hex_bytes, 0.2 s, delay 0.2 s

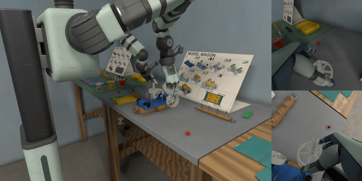R 149 228 793, -4 82 57, 29 55 -78, 49, tips 13 -3 105, 13 81 106, 6 38 53, -9 35 47. L 112 301 1198, 58 79 18, 30 0 -96, 60, tips 13 10 103, 13 -88 104, 5 -36 62, -8 -34 55. Base. Camera 374, -1 28 96, 100 4 0

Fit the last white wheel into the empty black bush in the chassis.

72A70388486679799B942800800800800800800800800800800800800800800800800800800422800800800800800800800800800800800800800800800
